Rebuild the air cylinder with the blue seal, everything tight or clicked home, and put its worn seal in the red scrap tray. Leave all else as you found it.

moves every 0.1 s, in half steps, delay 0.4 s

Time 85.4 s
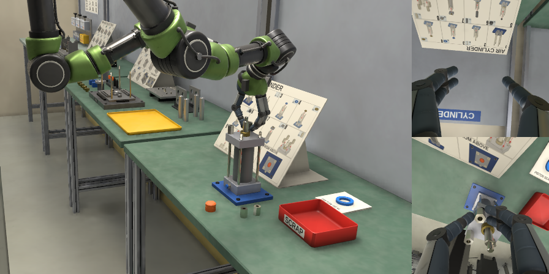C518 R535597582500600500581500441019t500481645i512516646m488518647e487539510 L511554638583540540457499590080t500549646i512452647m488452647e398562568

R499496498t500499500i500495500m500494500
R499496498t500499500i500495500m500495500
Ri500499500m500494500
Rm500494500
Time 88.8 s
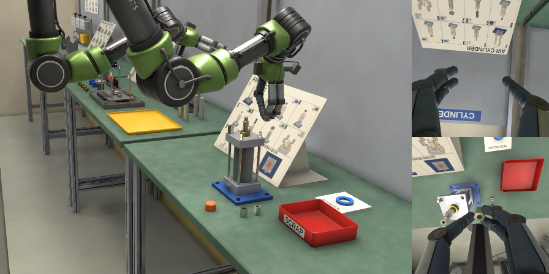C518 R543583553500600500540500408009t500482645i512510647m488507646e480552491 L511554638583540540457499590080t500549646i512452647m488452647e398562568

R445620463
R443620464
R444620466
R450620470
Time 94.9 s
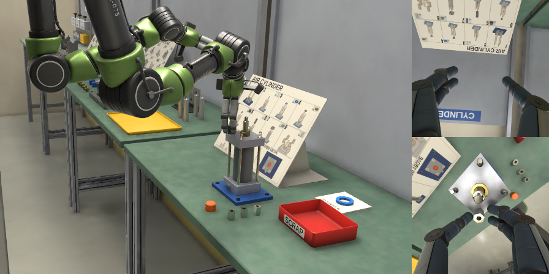C518 R521598575500600500478500402026t500478645i512521646m488520647e464557492 L511554638583540540457499590080t500549646i512452647m488452647e398562568

hold
R516500482t500504500i500497500m500497500
R526500469t500507498i500494499m500494498
R488500477t500502500i500497500m500497500
R444500501t500509497i500494498m500493498
R456500539t500519492i500488495m500487495
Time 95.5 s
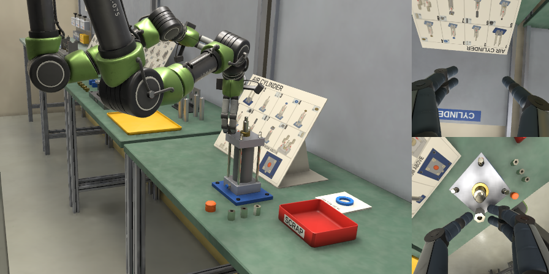C518 R521598576500600500478500402026t500478645i512521646m488520647e464557492 L511554638583540540457499590080t500549646i512452647m488452647e398562568

R502502554t500529487i500484493m500483493
R544498511t500520491i500490496m500489496
R546496460t500488505i500500501m500512504
R497500453t500483508i500497501
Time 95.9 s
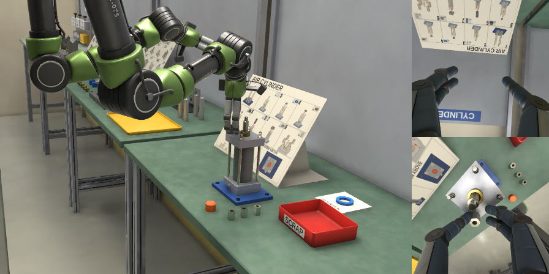C518 R522597573501600501478501402023t500476646i512516646m488516646e462557490 L511554638583540540457499590080t500549646i512452647m488452647e398562568

R460502474t500485506i500499501m500519507
R476504519t500493503i500500501m500518507
R516500547m500505502
R547496512t500504499m500499500
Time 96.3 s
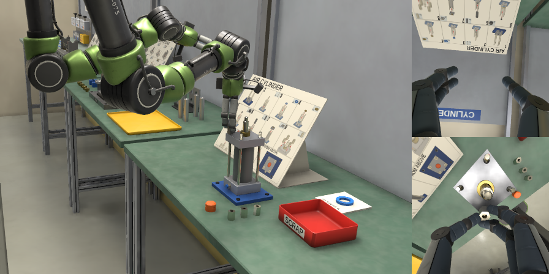C518 R521597577499600500478500402003t500490641i512518646m488502641e465556493 L509553638583540540457499590080t500549646i512452647m488452647e398562568

R538496462t500506498i500499499m500497499
R485498452t500506498
R437498482m500497498
R459498531m500499499
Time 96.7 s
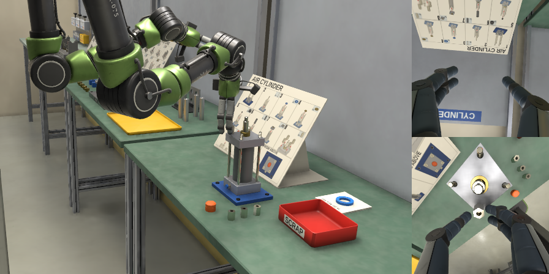C518 R520598577500600500478500402028t500475648i512518647m488521648e463557493 L511554637583540540457499590080t500549646i512452647m488452647e398562568

R506500554t500507498
R548498514
R545498458t500501499
R490500448i500493498
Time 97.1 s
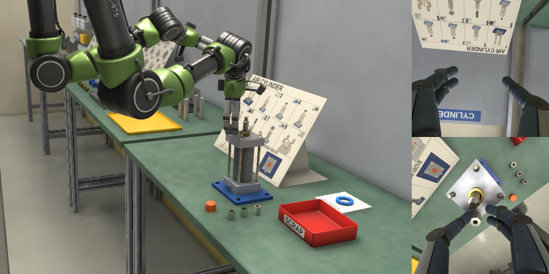C518 R521598574501600501478501402025t500476647i512517647m488518647e462557490 L511554638583540540457499590080t500549646i512452647m488452647e398562568

R443498479m500498500
R457498532i500499500
R502500554t500506499
R543498514t500504500
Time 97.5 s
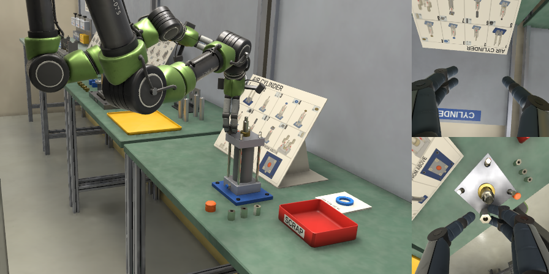C518 R524598576500600500478500402021t500482645i512520647m488519647e465556493 L510554638583540540457499590080t500549646i512452647m488452647e398562568

R543498459t500501500
R493500449i500493498
R445500480
R459500531i500499500
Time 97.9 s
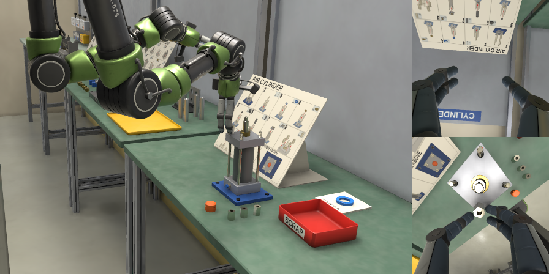C518 R519598578500600500478500402021t500480645i512519647m488518647e463557493 L511554637583540540457499590080t500549646i512452647m488452647e398562568

R502500554t500506499
R543496514t500504499
R542498457t500501500
R493500449i500493498
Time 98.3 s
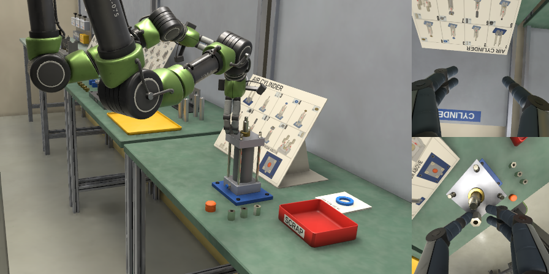C518 R521598574500600501478501402025t500476647i512517646m488518647e462557490 L511554638583540540457499590080t500549646i512452647m488452647e398562568

R443500479
R459498531i500499500
R504500553t500506498
R543496514t500504499
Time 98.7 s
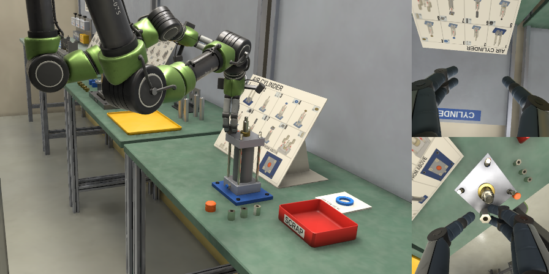C518 R523598576500600500478500402021t500482645i512520647m488519647e465556493 L510554638583540540457499590080t500549646i512452647m488452647e398562568

R541498460t500501500
R491500449
R445500478i500498499
R459500531
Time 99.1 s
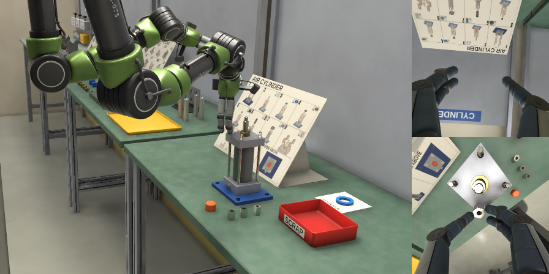C518 R519598578500600500478500402021t500481646i512519647m488518647e463557493 L511554637583540540457499590080t500549646i512452647m488452647e398562568

R504500553t500506498
R543496514
R542498457
R491500449i500493498
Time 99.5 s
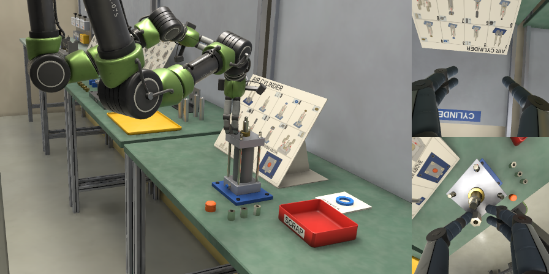C518 R521598574500600501478501402025t500476647i512518647m488518647e462557490 L511554638583540540457499590080t500549646i512452647m488452647e398562568

R444500481i500498499
R459498531i500499500
R501500556t500506499
R524496531
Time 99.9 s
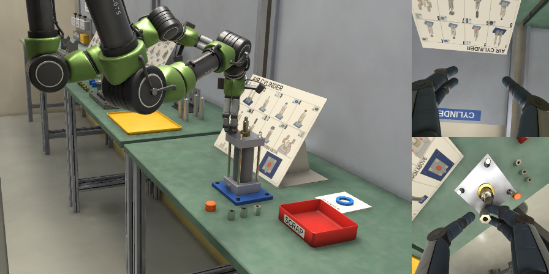C518 R523598576500600500478500402021t500482645i512519647m488519647e465556493 L510554638583540540457499590080t500549646i512452647m488452647e398562568

R515498489t500501500
R502500471i500491498
R499500477i500492498
Ri500498499
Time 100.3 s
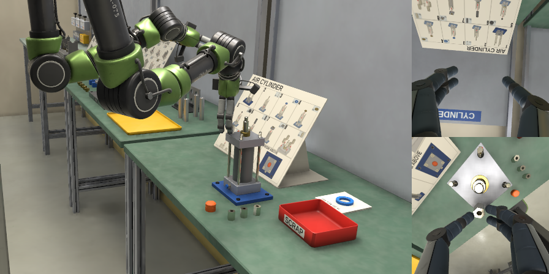C518 R519598578500600500478500402021t500481645i512519647m488518647e463557493 L511554637583540540457499590080t500549646i512452647m488452647e398562568

hold
Ri500501500
R499498494
R517498479
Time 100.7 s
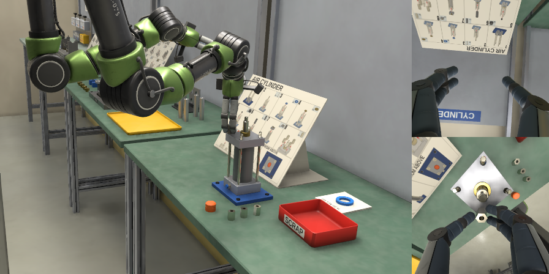C518 R521598576500600500478500402019t500482645i512517647m488518647e464557492 L511554638583540540457499590080t500549646i512452647m488452647e398562568

R524498465
R487498475t500501500
R443498499
R456500539t500504499
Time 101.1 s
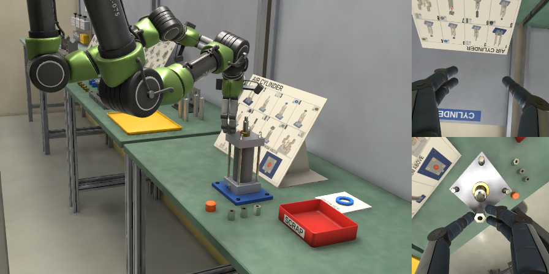C518 R521598576500600500478500402019t500482646i512517646m488518647e464557492 L510554638583540540457499590080t500549646i512452647m488452647e398562568

R501502556
R544496516500498500500t500506498
R543498459t500501499i500499500
R493500449i500494499
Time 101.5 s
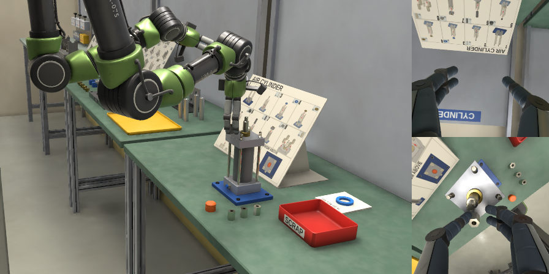C518 R521597573501600501478501402026t500474647i512517646m488518647e462558490 L511554638583540540457499590080t500549646i512452647m488452647e398562568

R443500479
R456500530t500501500i500499500
R501500552
R543496514t500505500
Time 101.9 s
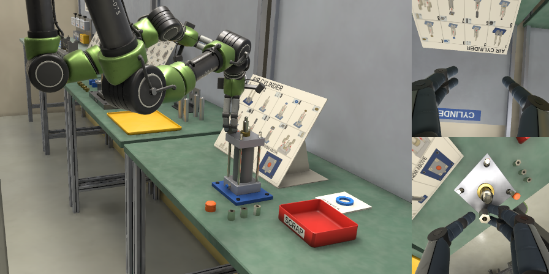C518 R523598576500600500479500402019t500483645i512520647m488518647e465556493 L510554638583540540457499590080t500549646i512452647m488452647e398562568

R543498459t500501500
R491500449i500494498
R444500481
R457498532i500499500
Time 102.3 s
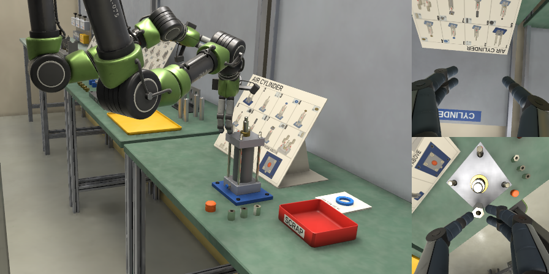C518 R519598577500600500479500402021t500480645i512518647m488518647e463557493 L511554637583540540457499590080t500549646i512452647m488452647e398562568

R502500554t500507498
R543496514t500505499
R542498457t500501500
R491500449
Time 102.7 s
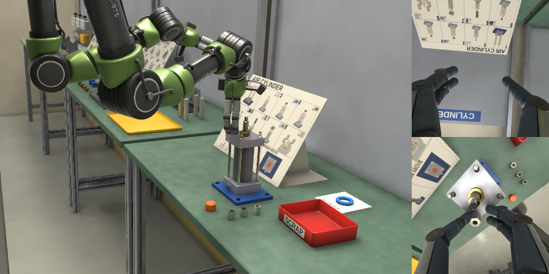C518 R521597573500600501479501402025t500475647i512517646m488518647e462557490 L511554638583540540457499590080t500549646i512452647m488452647e398562568

R443500479
R457500532
R502502554t500507498
R543496514
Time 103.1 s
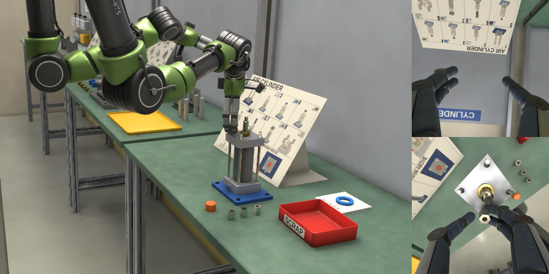C518 R523597576500600500479500402020t500482645i512519647m488519647e465556493 L510554638583540540457499590080t500549646i512452647m488452647e398562568

R542498457t500501500
R490500448
R443500479i500498499
R457500532
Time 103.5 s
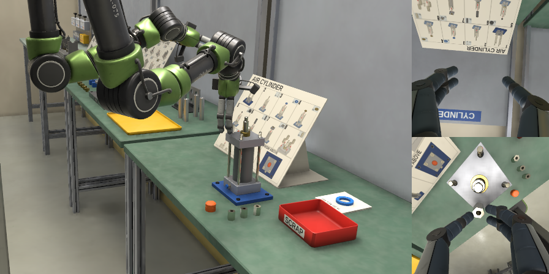C518 R519598578500600500479500402021t500480646i512519647m488518647e463557493 L511554637583540540457499590080t500549646i512452647m488452647e398562568

R502500554t500507498
R543496514t500505498
R542498457t500501500
R491500449i500494499
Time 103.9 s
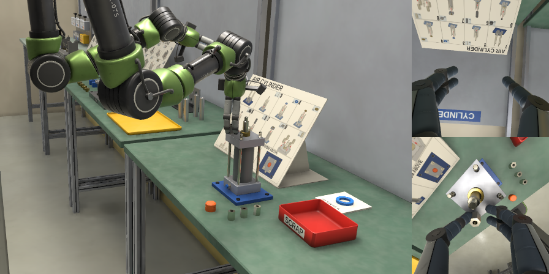C518 R521597573500600501479501402026t500475647i512518647m488518647e462557490 L511554638583540540457499590080t500549646i512452647m488452647e398562568

R444500481
R457500532
R502502554498500501500t500507498
R543496514t500505498
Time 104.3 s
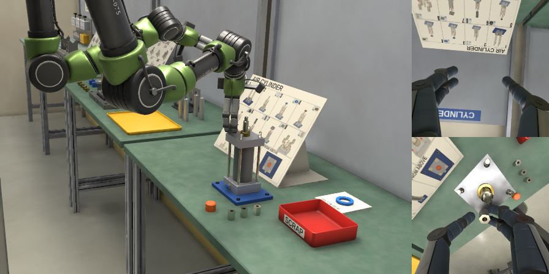C518 R523598576500600500479500402020t500482645i512519647m488518647e465556493 L510554638583540540457499590080t500549646i512452647m488452647e398562568

R542498457t500501499
R491500449
R443500479i500498499
R457498532t500501500
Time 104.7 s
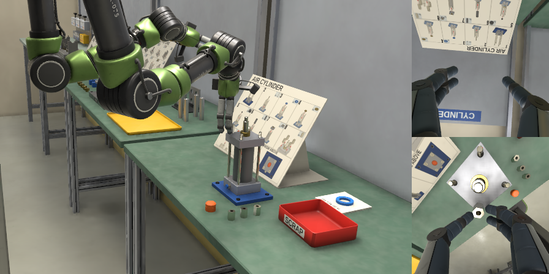C518 R519598577500600500479500402021t500480646i512519647m488518647e463557493 L511554637583540540457499590080t500549646i512452647m488452647e398562568

R498500555t500507499
R524496531t500505499
R515498489t500501500
R502500471i500492498
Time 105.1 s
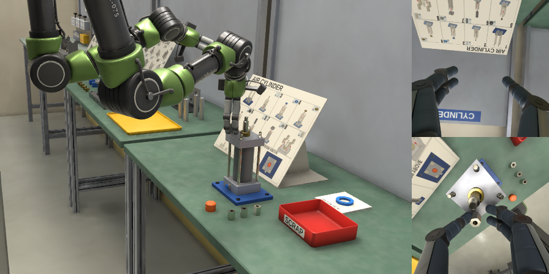C518 R521597574500600500478501402025t500475647i512518647m488518647e462557490 L511554638583540540457499590080t500549646i512452647m488452647e398562568

Ri500493498
Ri500498500
hold
R497498497
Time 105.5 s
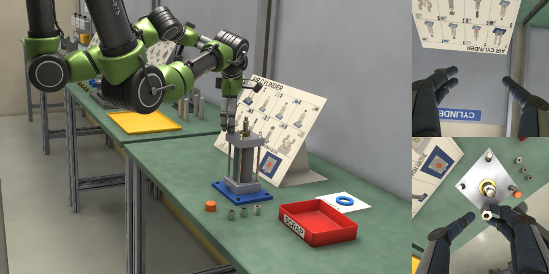C518 R521597578500600500479500402021t500482645i512522648m488518647e465556494 L510554637583540540457499590080t500549646i512452647m488452647e398562568

R500498496
R518498481
R528498468
R490498476t500501499
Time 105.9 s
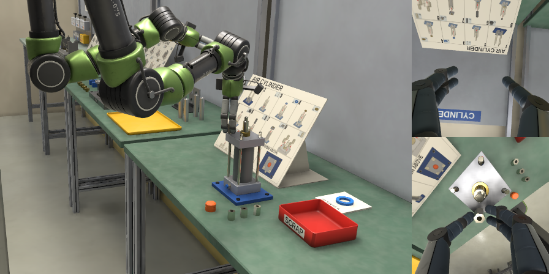C518 R521598576500600500479500402019t500481646i512517646m488518647e463557492 L511554638583540540457499590080t500549646i512452647m488452647e398562568

R445498498t500503499
R458498538
R503500556t500509498
R545496513
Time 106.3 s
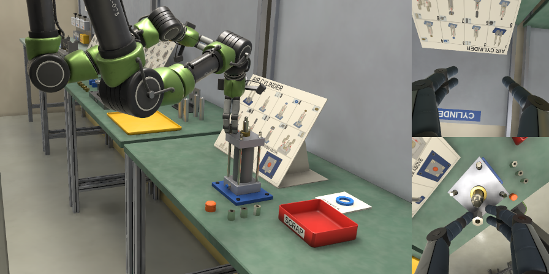C518 R523597574500600500479500402022t500479646i512517647m488518647e464557491 L510554638583540540457499590080t500549646i512452647m488452647e398562568

R543498459t500501500
R491500449
R442500482
R456500530
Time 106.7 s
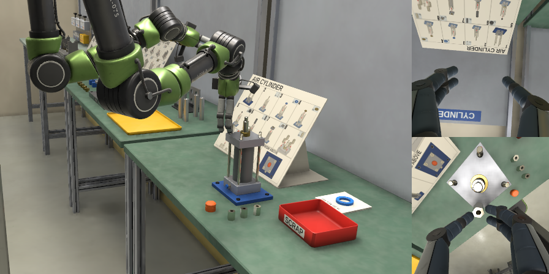C518 R519597577500600500479500402020t500481646i512519647m488518647e463557493 L511553637583540540457499590080t500549646i512452647m488452647e398562568

R501500552
R545496513t500504499
R543498459t500501500
R491500449
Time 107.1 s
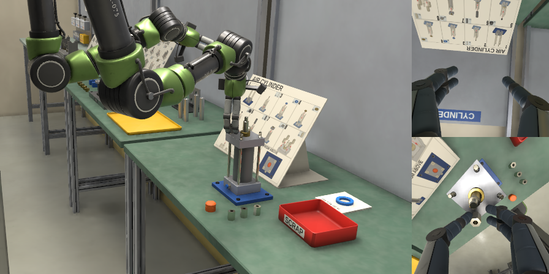C518 R521597574500600500478501402025t500476647i512518647m488518647e462557490 L511554638583540540457499590080t500549646i512452647m488452647e398562568

R443500479
R457500532
R504500553t500507498
R543496514
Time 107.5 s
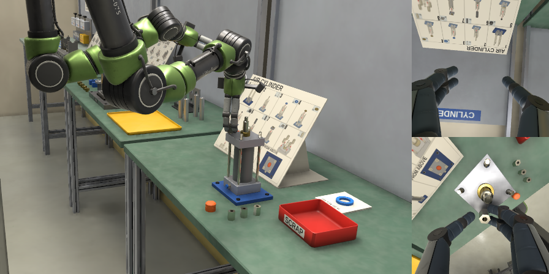C518 R523597576500600500479500402020t500482646i512519647m488519647e465556493 L510554638583540540457499590080t500549646i512452647m488452647e398562568

R542498457t500501499
R490500448
R443500479
R457500532t500501500
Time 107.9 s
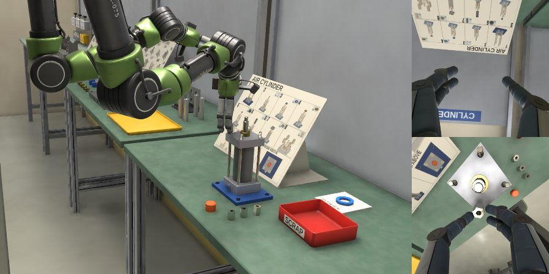C518 R519598578500600500479500402021t500481646i512519647m488518647e463557493 L511554637583540540457499590080t500549646i512452647m488452647e398562568

R502500554t500507499
R543496514t500505499
R542498457t500501500
R491500449
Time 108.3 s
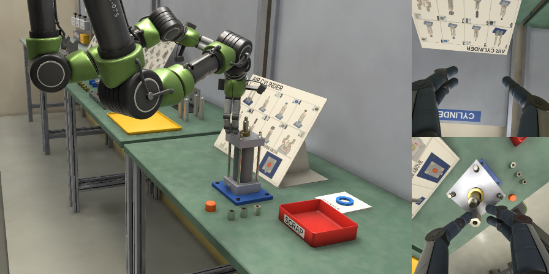C518 R521597573500600501478501402026t500475647i512518647m488518647e462557490 L511554638583540540457499590080t500549646i512452647m488452647e398562568

R444500481
R457500532
R504500553
R543496514t500503499
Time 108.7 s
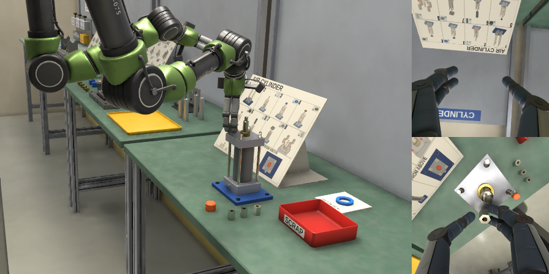C518 R523597576500600500479500402020t500482645i512519647m488518647e465556493 L510554638583540540457499590080t500549646i512452647m488452647e398562568

R542498457
R490502448
R441500480
R457498532
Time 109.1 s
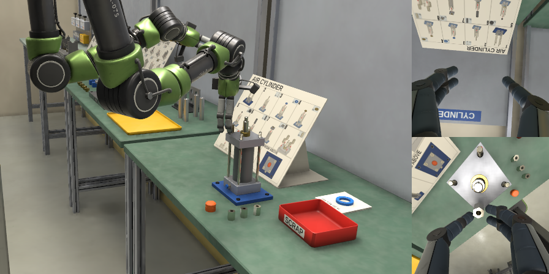C518 R519598578500600500479500402021t500481646i512518647m488518647e463557493 L511554637583540540457499590080t500549646i512452647m488452647e398562568

R504502553
R546496515
R543498459
R488500448
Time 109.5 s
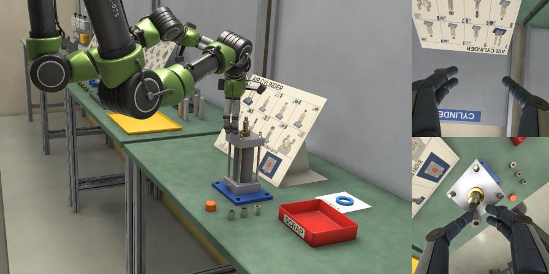C518 R521597574500600501479501402025t500476647i512518647m488518647e462557490 L511554638583540540457499590080t500549646i512452647m488452647e398562568

R441500480
R457498532
R501502556
R527498532
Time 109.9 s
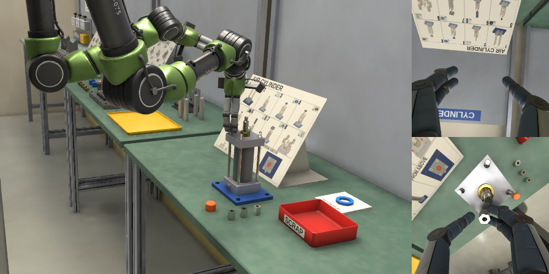C518 R523597576500600499479499402020t500481645i512519647m488518647e465556493 L510554638583540540457499590080t500549646i512452647m488452647e398562568

R517498488
R500500470i500492498
R496500476i500493498
Ri500498499
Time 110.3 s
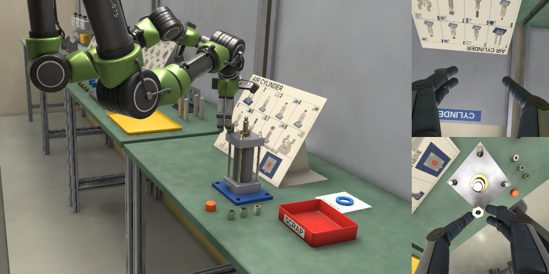C518 R519597578500600500479500402020t500481646i512518647m488518647e463557493 L510553637583540540457499590080t500549646i512452647m488452647e398562568

hold
Ri500501500
hold
hold
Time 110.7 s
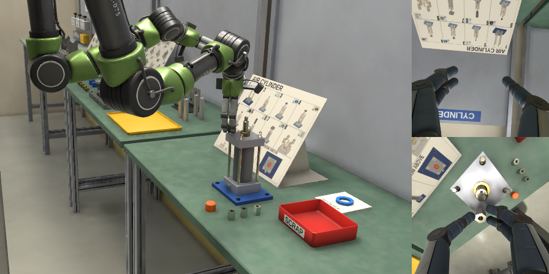C518 R521597576500600500479500402019t500482645i512517647m488518647e464557492 L511554638583540540457499590080t500549646i512452647m488452647e398562568

hold
hold
R499498498t500505500i500496500m500494500
R500496500
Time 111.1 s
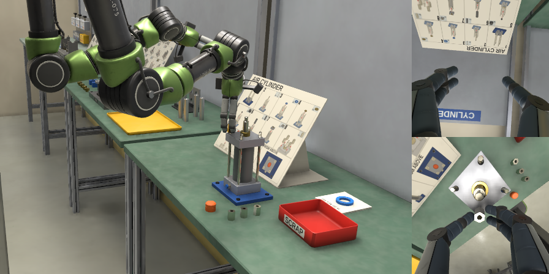C518 R521597576500600500479500402019t500481645i512517646m488518647e464557492 L510554638583540540457499590080t500549646i512452647m488452647e398562568

Rt500499500m500494500
Rt500498500i500496501m500494500
Ri500496501m500494500
Ri500495500m500494500
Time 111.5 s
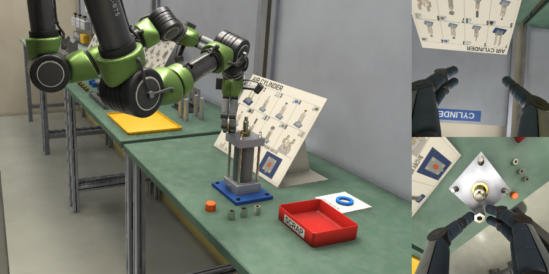C518 R521597576500600500479500402018t500482646i512517646m488517647e464557492 L511554638583540540457499590080t500549646i512452647m488452647e398562568

Ri500494499m500494499
R499498498t500503499i500497499m500497499
R499496498t500507498i500496498m500496498
R499494498t500508497i500495497
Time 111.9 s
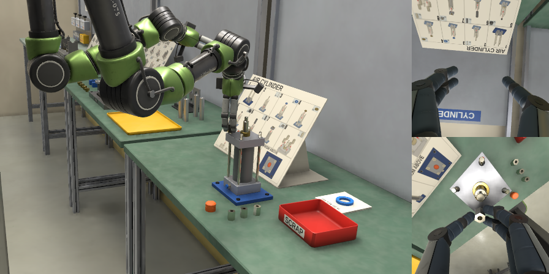C518 R521597576500600500479500402012t500482646i512512647m488510647e464557492 L511554638583540540457499590080t500549646i512452647m488452647e398562568

R499492498i500494498m500495498
R499490498i500494498
R499486498m500495498
R499484498
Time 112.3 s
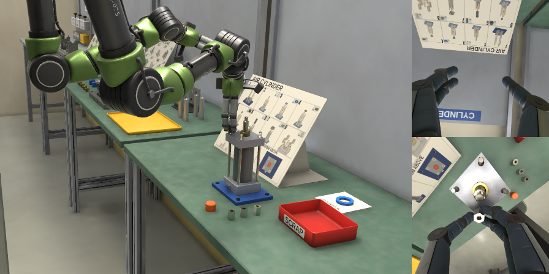C518 R521597576500600500479500402009t500482646i512510647m488507647e464557492 L511554638583540540457499590080t500549646i512452647m488452647e398562568

R497480499
R497478499
R499476498
R498476496
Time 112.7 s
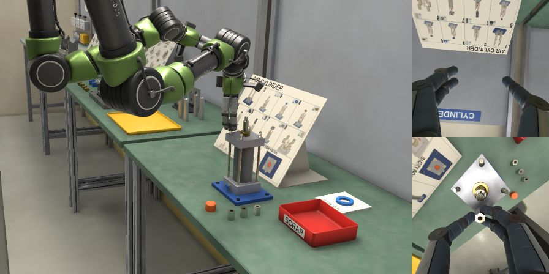C518 R521596576500600500479500402008t500484645i512510647m488506647e464556492 L511554638583540540457499590080t500549646i512452647m488452647e398562568

R498482496
hold
hold
hold
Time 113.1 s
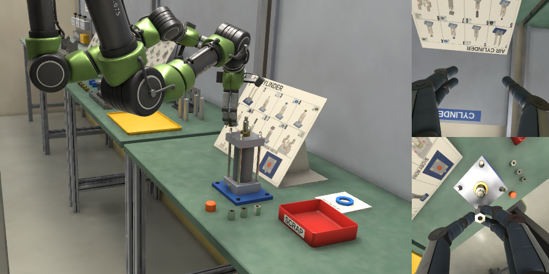C518 R521592576500600500479500402008t500484645i512510647m488506647e464556493 L511554638583540540457499590080t500549646i512452647m488452647e398562568

R502468495
R504440485500494500500
R520434456502482499500
R533454425500466500500
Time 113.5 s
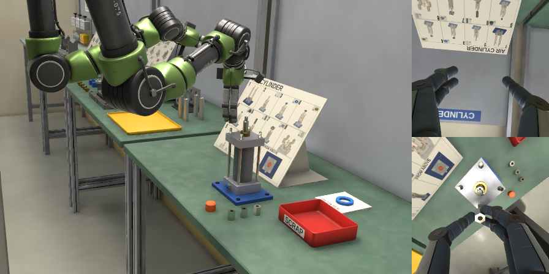C518 R521590576500600500479500402008t500484645i512510647m488506647e465556493 L511554638583540540457499590080t500549646i512452647m488452647e398562568

R541478399500458500500i500493497
R540494386500454500500t500507498i500492496m500494497
R528512379500456500500t500508498i500491496
R513530376500460500500
